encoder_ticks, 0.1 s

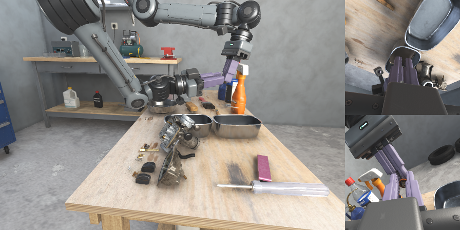R joints 25 1 -100 45 72 -4 79, 517 43 187, 94 32 13, 34 -84 -42, 15. L joints 34 -15 0 55 -12 -103 47, 546 59 186, -26 -12 -96, 42 -91 0, 5. Torso joints 550. Base. Camera 440 -631 276, -11 94 -32, 99 12 1
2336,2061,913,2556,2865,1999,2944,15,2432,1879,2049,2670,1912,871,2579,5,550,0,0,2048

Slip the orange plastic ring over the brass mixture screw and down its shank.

2363,2092,880,2613,2852,1953,2929,9,2430,1879,2048,2668,1912,871,2579,4,550,0,0,2048
